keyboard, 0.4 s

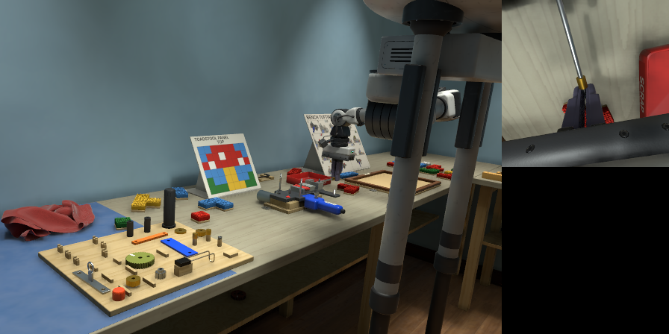R 341 331 1512, 0 100 0, -73 1 68, 5. Base. Camera 397, 1 20 98, 100 -7 0

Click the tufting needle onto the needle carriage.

> a11 f7 s12 x5
